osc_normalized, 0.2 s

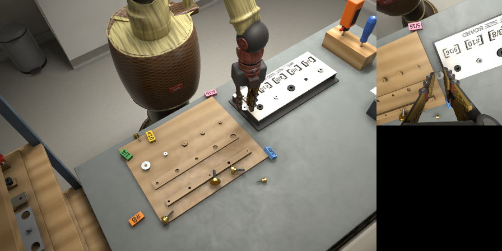R 505 132 94, 0 -1 -100, 22 98 -1, 24. Base. Camera 1026 -256 891, -55 19 -81, 45 89 -9

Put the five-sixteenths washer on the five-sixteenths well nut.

[0.009, 0.201, -0.003, 0.000, 0.001, 0.181, 0.67, 0.000, 0.000, 0.000]
